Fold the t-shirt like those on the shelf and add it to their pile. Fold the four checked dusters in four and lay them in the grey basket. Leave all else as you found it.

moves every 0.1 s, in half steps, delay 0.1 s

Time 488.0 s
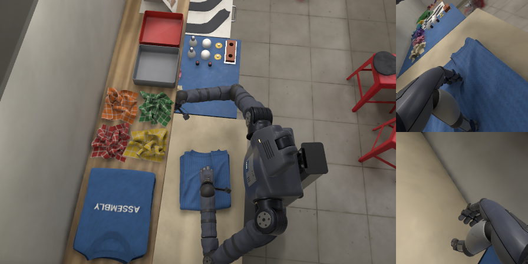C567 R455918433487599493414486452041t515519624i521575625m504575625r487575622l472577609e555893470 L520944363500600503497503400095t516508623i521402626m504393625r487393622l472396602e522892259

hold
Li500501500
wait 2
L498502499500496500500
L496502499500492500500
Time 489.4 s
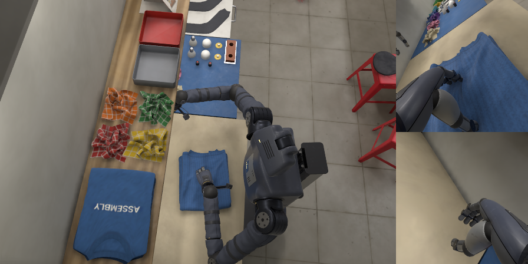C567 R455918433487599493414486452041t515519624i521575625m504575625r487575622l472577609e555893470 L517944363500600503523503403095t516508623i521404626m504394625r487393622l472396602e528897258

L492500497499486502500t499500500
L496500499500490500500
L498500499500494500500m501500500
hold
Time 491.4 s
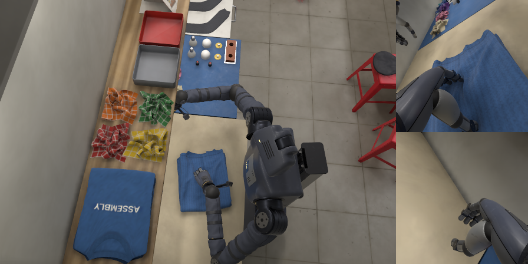C567 R455918433487599493414486452041t515519624i521575625m504575625r487575622l472577609e555893470 L515944362499600503534503406095t516508623i521403626m504394625r487393622l472396602e531900258

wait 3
Li500499499
hold
hold
Li500499500
Li500501501m500500501
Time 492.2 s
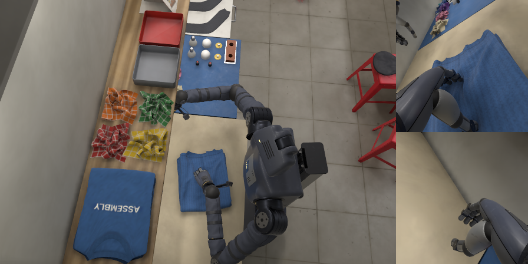C567 R455918433487599493414486452041t515519624i521575625m504575625r487575622l472577609e555893470 L515944362499600503534503406095t516508623i521403626m504394625r487393622l472396602e531900258

Li500502501
Lt501500500
Lm499500500
hold
Li501500500
hold
hold
hold
hold
Lt501500500m500500499
Li499500500
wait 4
Li500499500m500500501
hold
hold
hold
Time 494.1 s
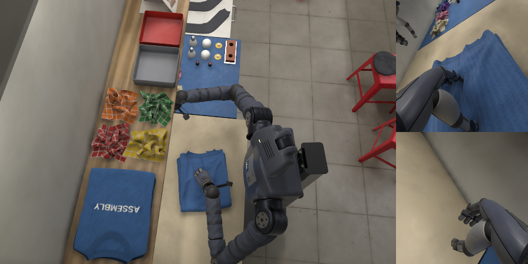C567 R455918433487599493414486452041t515519624i521575625m504575625r487575622l472577609e555893470 L515944362499600503534503406095t516508622i521402626m504393626r487393622l472396602e531900258

hold
Li500499499
Lm500501500
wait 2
Li500500501
Li500501501
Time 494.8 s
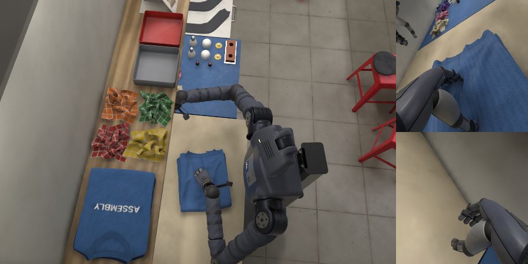C567 R455918433487599493414486452041t515519624i521575625m504575625r487575622l472577609e555893470 L515944362499600503534503406095t516508622i521402625m504394625r487393622l472396602e531900258

Li500502501
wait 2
Li501500500
hold
Li500499499
Lm500500499
hold
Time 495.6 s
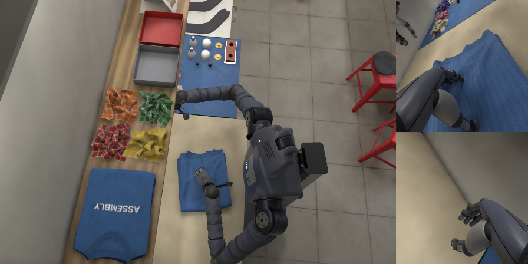C567 R455918433487599493414486452041t515519624i521575625m504575625r487575622l472577609e555893470 L515944362499600503534503406095t516508622i521402626m504394625r487393622l472396602e531900258

hold
Li500495499
Li500494499m500500501
Li500494499
hold
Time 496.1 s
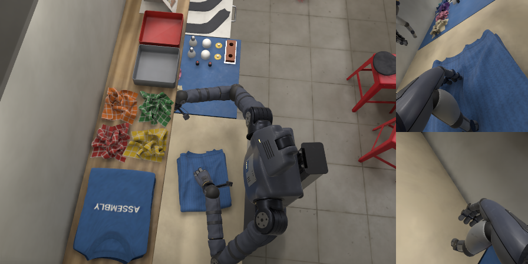C567 R455918433487599493414486452041t515519624i521575625m504575625r487575622l472577609e555893470 L515944362499600503534503406096t516508622i521396625m504393625r487393622l472396602e531900258

hold
hold
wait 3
Rt500497500i500503500m500503500r500503500l500503500 L500488500500498500500
L497474501500496500500
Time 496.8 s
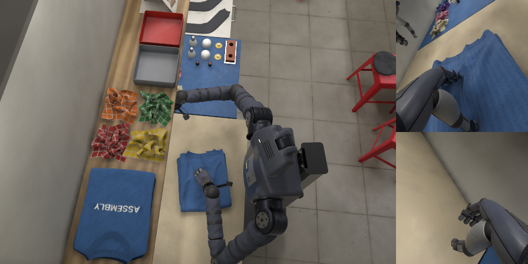C567 R455918433487599493414486452042t515519624i521575625m504575625r487575622l472577609e555893470 L515944362499600503534503406096t516508622i521394624m504393625r487393622l472396602e531900258

Ri500502500 L496464501500496500500t500502501
L496462501500494500500t499504501
L495464502500492500500
L495472502500492500500t499491501i500504501m500504500r500505500l500503502
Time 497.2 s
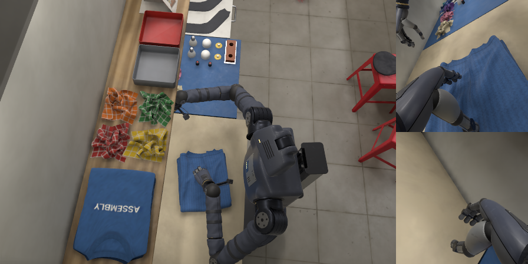C567 R455918433487599493414486452047t515516624i521578625m504578625r487578621l472580609e555893470 L514936363499600503538503408096t516511623i521394624m504394625r487393622l472396602e529899259

R498500499 L493482502500492500500t499488501i500512501m500512500r500512500l500509505
L490488503500490500500t499486501i500512501
R495502496501500498500 L488492504500488500500i500512500m500512500r500511500l501509504e492500510
R493502496501498498500 L485494506500484500500i500511500m500512500r500511500l501509503
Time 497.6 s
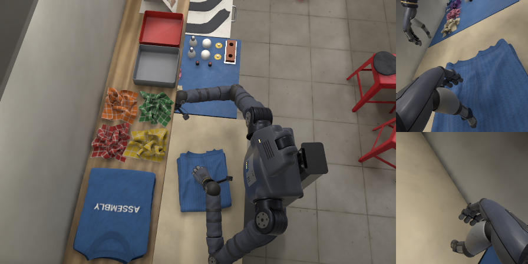C567 R455918433488599493414486452047t515516624i521578625m504578625r487578621l472580609e555893470 L513932363499600503545503411080t515500624i521406626m504404625r487404622l472404607e528899261

R489502494 L479492506501482498500i500511500m500512500r500511500l501509502
R488502492501498498500 L477492507501480498500t500499498i500511500m500512500r500511500l500508501
R487502489 L474494508500480500500t500492499i500504500m500505500r500505500l500506500
R484502490502496501500 L472494507500478500500t500489500i500504500m500505500r500505500l500505500
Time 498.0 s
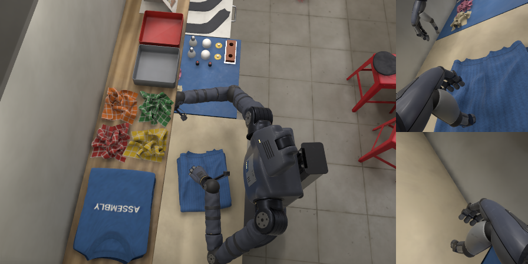C567 R452919431489599494414487450047t515516624i521578625m504578625r487578621l472580609e552893469 L508931365499600503557503418061t515495625i521420626m504419626r487417622l473415609e527900264

R482504490503496499500 L471494509501476498500t500498500i500501500m500501500r500504500l500504500
R479504487501496498500 L467494510501474498500t500497500i500505499m500504499
R479504487501496498500 L465494511501474498500t500498500i500501500m500501500
R479504487501496498500 L463496510500472500500t500494500i500502500m500501500
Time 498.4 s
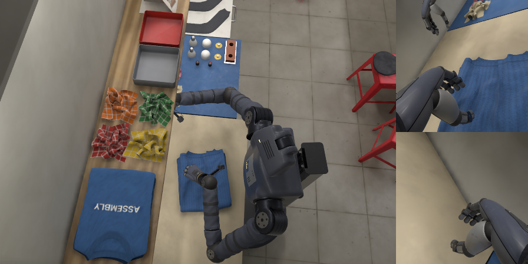C567 R448920429491599494415489448047t515516624i521578625m504578625r487578621l472580609e547894466 L501930367500600503571502430051t515489625i521423625m504422625r487422622l473420609e526902269

R477506486501496498500 L463496510500470500500t501486499i500506500m500503500
R475504485503496499500 L462494512501470498500t500498500i500501500m500501500
R474504483503496499500 L461494514501472498500i500498500m500499500
R474504483501494498500 L459496514502472501500m500498500
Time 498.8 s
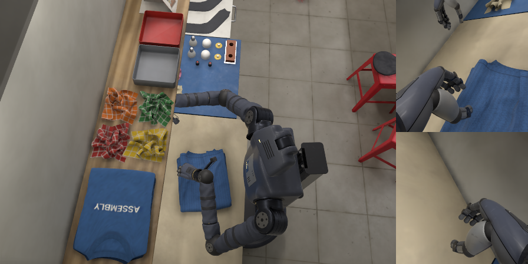C567 R443921426492600495417491445047t515516624i521578625m504578625r487578621l472580609e540894463 L493928370501600504585501448040t515480624i521426625m504424625r487422622l473420609e525904277

R475506485501494496500 L458496511502470501500
R474506483503496497500 L460496512501468498500e489498539
R474504483503496499500 L459496514501470498500
R474504483503494499500 L458496513502470501500
